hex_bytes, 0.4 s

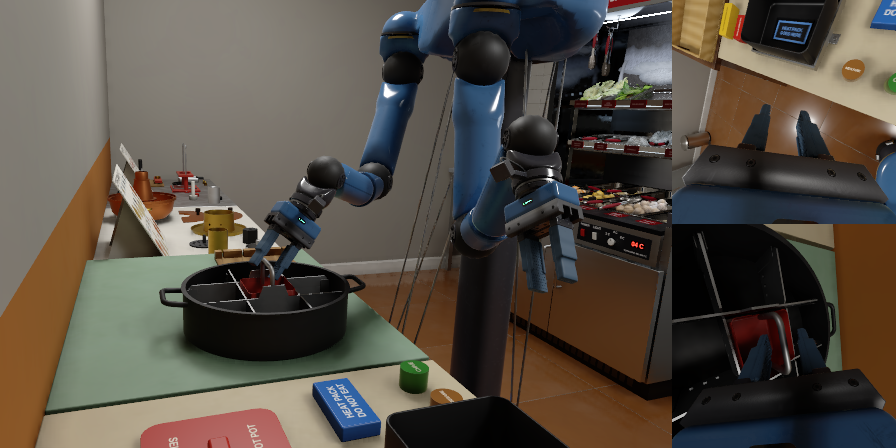R -120 292 964, -47 75 -46, -72 -63 -28, 38. L 297 204 677, 0 79 -62, -45 55 70, 38. Base. Camera 1210, 1 21 98, 100 -4 0

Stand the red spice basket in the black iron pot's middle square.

80081E75580080080097F80080080080080080097E800800800
